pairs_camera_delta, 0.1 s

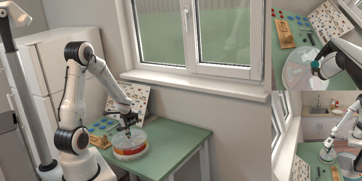R -48 257 1669, 14 92 36, 3 -36 93, 13, tips 19 42 176, 22 90 178, 9 64 89, -14 61 80, -31 60 72. Base. Camera 957, -15 -92 -36

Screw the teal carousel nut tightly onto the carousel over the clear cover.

position x=+2 y=-1 z=+0 rotation rx=-0.2 ry=-0.9 rz=-0.4 grip=-13 thumb thumb_x=+1 thumb_y=+1 thumb_z=+0 index index_x=+1 index_y=-1 index_z=+0 middle middle_x=-1 middle_y=-1 middle_z=+1 ring ring_x=+0 ring_y=+0 ring_z=+0 little little_x=+1 little_y=+0 little_z=+0 | base forward=+0 left=+0 turn_left=+0.0
